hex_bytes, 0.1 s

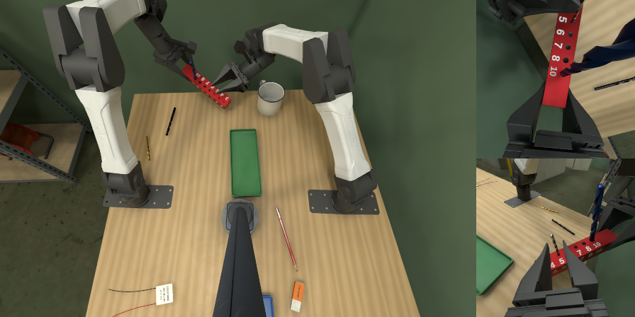R -65 507 479, -82 39 -42, -56 -33 76, 26. L -158 525 555, 32 95 1, -62 23 -75, 36. Camera 623, 0 91 42, 100 0 0

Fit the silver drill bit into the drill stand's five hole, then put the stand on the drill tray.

8067ED7F780C804809A77800800800800800800A7B
